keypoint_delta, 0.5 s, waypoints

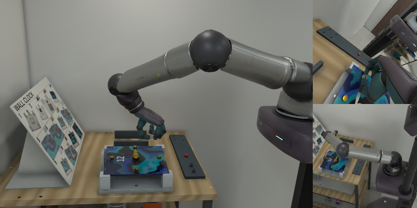R 0 416 943, 1 100 0, 99 -1 11, 4, tips 18 33 106, 19 59 108, 7 45 63, -10 43 56, -22 42 51. Base. Camera 1352, 1 28 96, 100 -4 0

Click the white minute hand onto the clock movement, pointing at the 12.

R449506431504500499495500498t500508496i501491495m500500500r500499501l501500501 B500500500
